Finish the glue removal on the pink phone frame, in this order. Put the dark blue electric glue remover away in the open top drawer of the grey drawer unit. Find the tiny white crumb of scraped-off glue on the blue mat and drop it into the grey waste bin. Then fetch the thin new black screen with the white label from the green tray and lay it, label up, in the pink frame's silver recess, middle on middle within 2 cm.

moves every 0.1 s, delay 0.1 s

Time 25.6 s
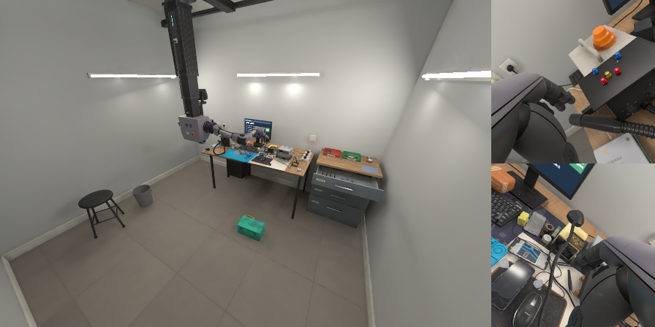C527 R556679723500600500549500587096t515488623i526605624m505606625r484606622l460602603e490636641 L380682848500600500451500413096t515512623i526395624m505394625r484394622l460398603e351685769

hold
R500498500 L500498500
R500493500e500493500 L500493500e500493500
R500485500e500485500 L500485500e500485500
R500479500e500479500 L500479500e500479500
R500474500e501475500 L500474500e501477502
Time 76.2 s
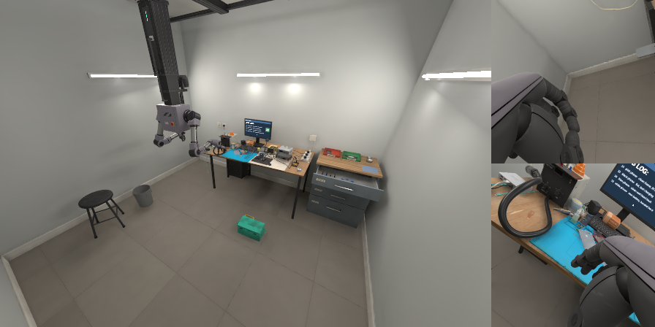C527 R418707715494599510536493593096t515488623i526605624m505606625r484606622l460602603e372662618 L277697790500600500505500400000t516460608i521449609m505456564r488458557l472461552e245665693

B498569549
B498570550
B498572552
B498570551
B498571551
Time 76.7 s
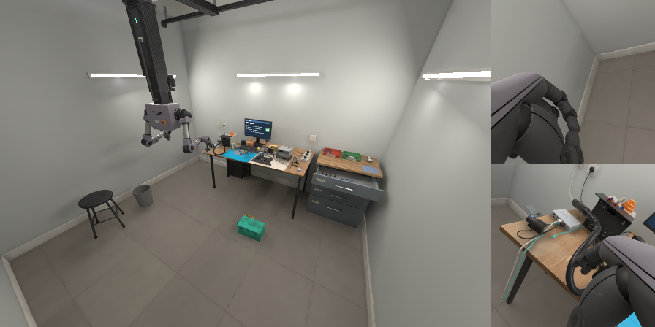C527 R375708747492599509519493598096t515488623i526605624m505606625r484606622l460602603e348662643 L222696795500600500523500403000t516460608i521449609m505456564r488458557l472461552e209665694

B498569550
B498564546
B498560543
B499554539
B500547535
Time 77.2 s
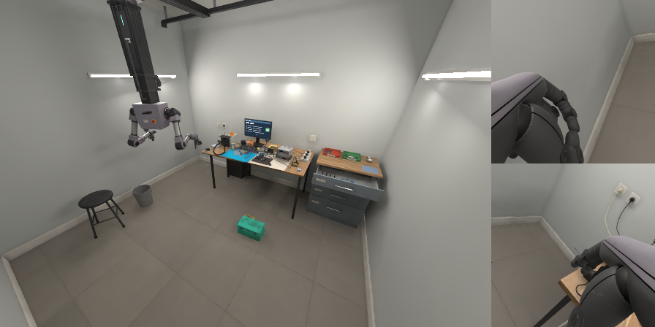C527 R328707770491599507501493600096t515488623i526605624m505606625r484606622l460602603e319662662 L169696790500600500540500408000t516460608i521449609m505456564r488458557l472461552e173665688

B500541530
B500534524
B500525518
B500516512
B500508506
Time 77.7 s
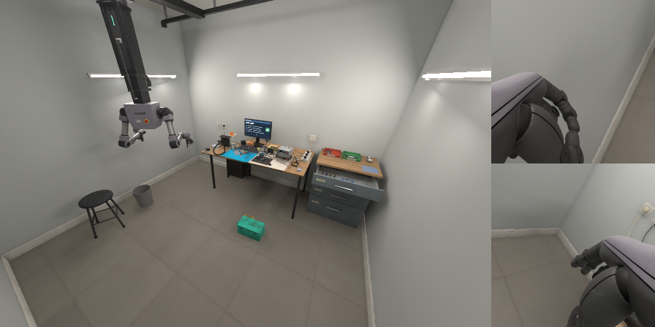C527 R298708779490599506491493599096t515488623i526605624m505606625r484606622l460602603e302662672 L138696783500600500549500413000t516460608i521449609m505456564r488458557l472461552e154665682

hold
hold
hold
hold
hold
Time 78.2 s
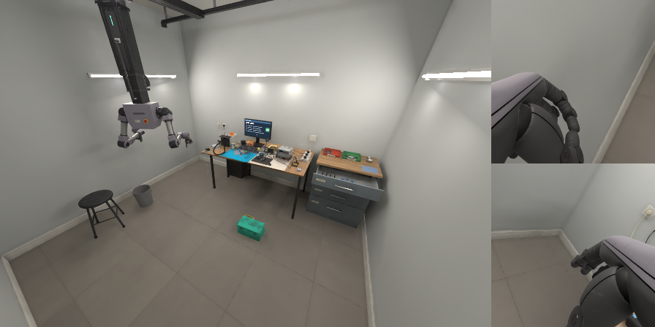C527 R296707780490599506490493599096t515488623i526605624m505606625r484606622l460602603e300662672 L136697782500600500550500414000t516461608i521449609m505456564r488458557l472461552e153665681

hold
L498509497498502499500
L495520493496505499500
L491531488495507498500
L490539486493509497500
